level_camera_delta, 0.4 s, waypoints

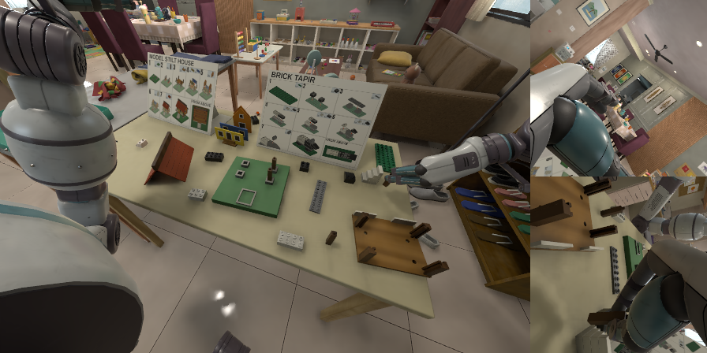R 368 371 342, -30 76 57, -91 -6 -41, 0, tips 21 42 152, 24 70 154, 9 55 82. L -370 18 559, 31 -4 95, 94 17 -30, 119, tips 21 13 152, 30 -130 154, 6 -130 154. Base. Head 34 48. Camera 456, 0 74 67, 100 0 0

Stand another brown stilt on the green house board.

R408485540499481500500t501512496i502488496m500500497 L500500500500500500500
